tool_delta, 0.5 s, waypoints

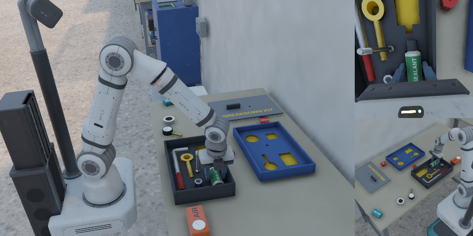R 82 775 928, -2 99 17, 99 0 15, 46. Base. Camera 813, -3 49 87, 100 7 0

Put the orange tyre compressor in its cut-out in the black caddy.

R499495452500496500500
